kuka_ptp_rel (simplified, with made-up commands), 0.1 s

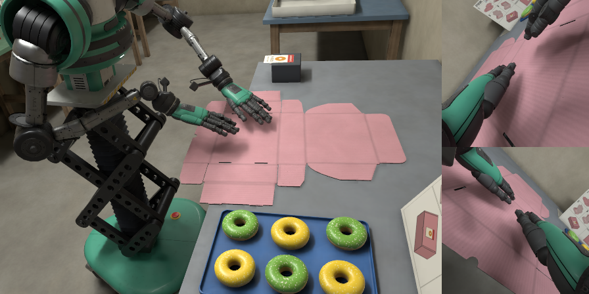R joints -22 13 -28 134 -20 -63 24, 337 -77 830, 15 1 -99, 98 14 15, 28, tips 55 104 74, 27 143 97, 4 151 105, -18 145 98, -40 123 86. L joints 32 49 -66 113 12 -40 41, 436 69 795, 21 -8 -97, -79 57 -22, 30, tips 55 -104 75, 27 -143 97, 5 -153 102, -17 -140 104, -40 -122 85. Torso joints 294. Base. Camera 625 -989 1442, -21 80 -56, 98 19 -10

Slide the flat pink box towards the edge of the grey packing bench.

R: PTP_REL {A1 1.31, A2 0.02, A3 -2.57, A4 1.15, A5 -1.24, A6 -4.70, A7 1.67}
R: GRIP(26.9)
R: SET_middle({middle_x 0.0, middle_y -2.7, middle_z 3.2})
L: PTP_REL {A1 4.54, A2 -0.84, A3 -2.95, A4 -1.85, A5 7.26, A6 0.39, A7 -6.45}
